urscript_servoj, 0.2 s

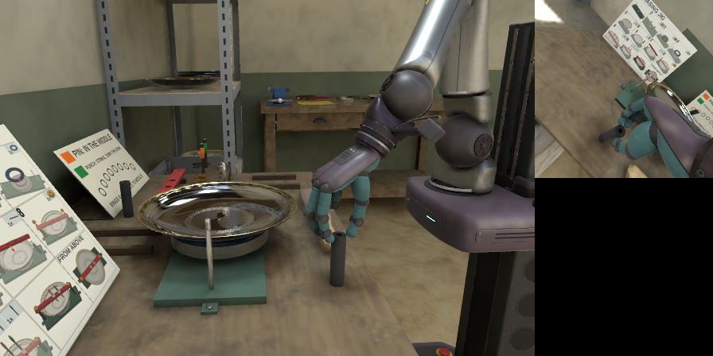R joints -16 8 29 124 -56 27 77, 390 253 894, 0 0 -100, 97 23 0, 26, tips 15 26 125, 23 67 126, 6 68 125, -10 40 66, -21 39 60. Torso joints 570. Base. Camera 530 814 1147, -5 -96 -28, -100 5 -1
servoj([-0.2848, 0.1456, 0.5079, 2.1633, -0.9831, 0.4664, 1.3522])
rq_move(185)
set_thumb([0.015, 0.026, 0.125])
set_index([0.023, 0.067, 0.126])
set_middle([0.006, 0.068, 0.125])
set_ring([-0.010, 0.040, 0.066])
set_little([-0.021, 0.039, 0.060])
set_torso([0.570])
set_base([0.000, 0.000, 0.0000])

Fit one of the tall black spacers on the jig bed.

servoj([-0.3011, 0.1640, 0.4948, 2.1731, -1.0414, 0.4565, 1.4126])
rq_move(210)
set_thumb([0.015, 0.031, 0.125])
set_index([0.023, 0.061, 0.126])
set_middle([0.006, 0.063, 0.125])
